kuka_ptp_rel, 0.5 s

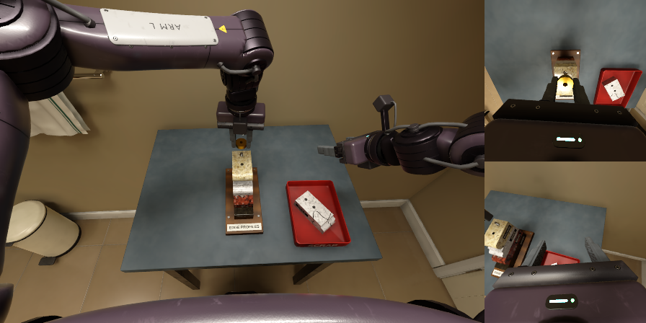R joints 132 91 -135 134 -45 -19 -74, 487 -262 212, 67 23 -71, 31 -95 0, 78. L joints 113 2 -115 76 -72 28 158, 524 -16 191, 0 0 -100, -10 -100 0, 29. Torso joints 830. Base. Head -2 53. Camera 130 -6 632, 60 -2 -80, -4 -100 0

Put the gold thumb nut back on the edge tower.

R: PTP_REL {A1 0.01, A2 0.06, A3 0.01, A4 0.03, A5 -0.03, A6 -0.01, A7 -0.02}
L: PTP_REL {A1 -2.77, A2 -0.06, A3 -0.64, A4 0.04, A5 1.55, A6 -2.53, A7 0.55}
L: GRIP(0.0)
